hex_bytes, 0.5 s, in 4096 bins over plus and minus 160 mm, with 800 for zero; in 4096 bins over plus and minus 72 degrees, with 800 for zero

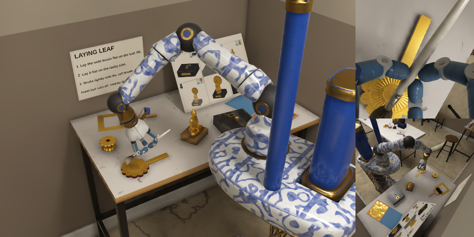R -136 887 1156, 34 92 19, 48 0 -88, 11, tips 0 -16 132, 10 7 131, -10 7 131. Base. Camera 1763, -1 55 84, 100 3 0

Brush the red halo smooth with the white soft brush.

7E682F7F780180C7FEFFF8008107EA8127FA804800800800800800800
